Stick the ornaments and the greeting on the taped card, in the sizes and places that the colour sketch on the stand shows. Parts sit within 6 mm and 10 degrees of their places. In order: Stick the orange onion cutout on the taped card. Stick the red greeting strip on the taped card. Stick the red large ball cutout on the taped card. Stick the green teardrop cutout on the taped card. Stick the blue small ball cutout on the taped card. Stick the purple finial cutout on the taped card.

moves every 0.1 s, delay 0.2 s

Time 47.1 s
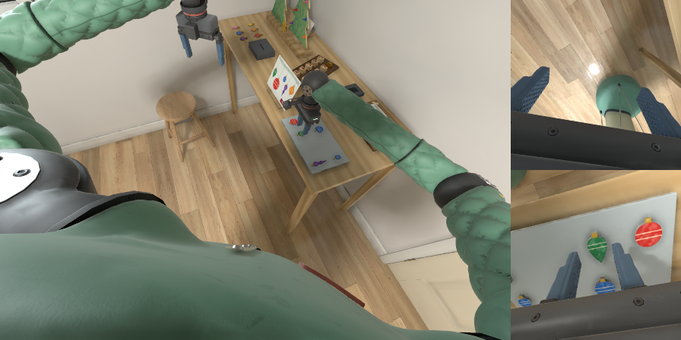C561 R552665390500600500465500594041e635618295 L461603411500600500593500463110e354563347 E522560

R500505500
R500512502
R500515501
R500514501
R500511499
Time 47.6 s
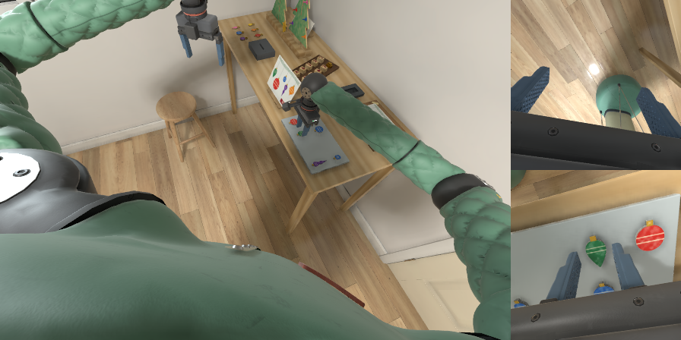C561 R552669391500600500465500594041e634619295 L461603411500600500593500463110e354563347 E522560

R501506499
R501502499
R500500499
R500500499500500500483
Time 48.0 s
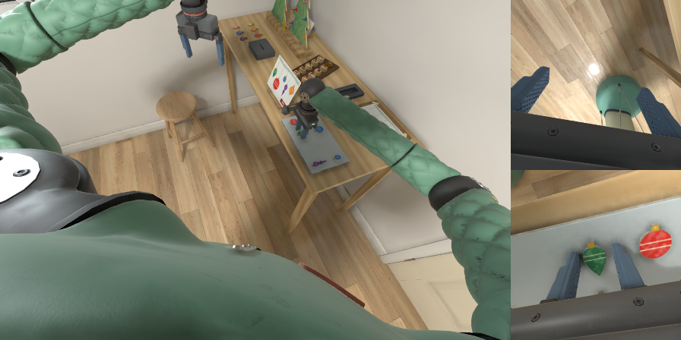C561 R552673391500600500465500594041e633621294 L461603411500600500593500463110e354563347 E522560

hold
hold
hold
hold
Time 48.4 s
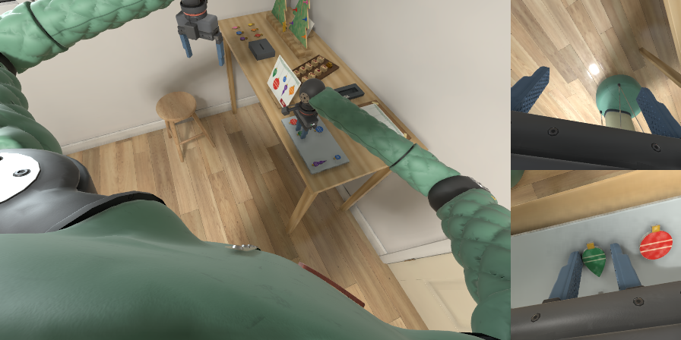C561 R552674391500600500465500594028e633621294 L461603411500600500593500463110e354563347 E522560

hold
R501494499
R504490500501501500500
R510486503501505500500
R516486505500511500500
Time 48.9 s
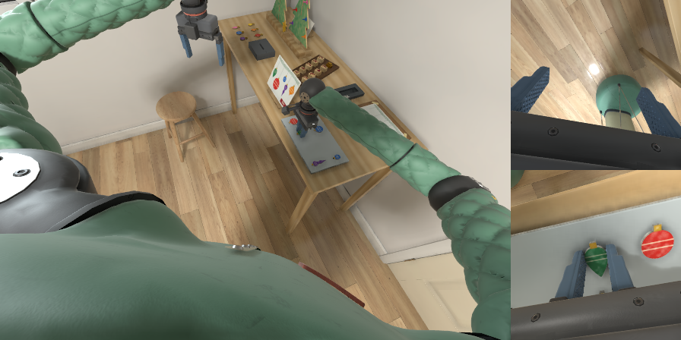C561 R552672391500600500465500594027e633621294 L461603411500600500593500463110e354563347 E522560

R522486508500518500500
R527488510500525500500
R529491512500530500500
R529493512500532500500
